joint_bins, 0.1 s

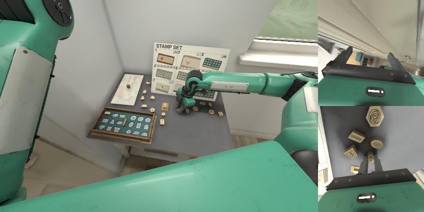R joints 78 57 -93 118 -95 72 -36, 485 -217 23, -3 20 -98, -99 -13 0, 19. L joints 116 -16 3 83 -141 -112 -74, 237 295 767, -38 76 -52, 68 -15 -72, 110. Torso joints 556. Base. Head -12 52. Camera 128 -18 560, 60 -13 -79, -21 -98 0

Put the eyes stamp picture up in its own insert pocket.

129 127 129 129 129 129 132 30 128 128 128 128 128 128 128 255 128 128 128 128 128 128
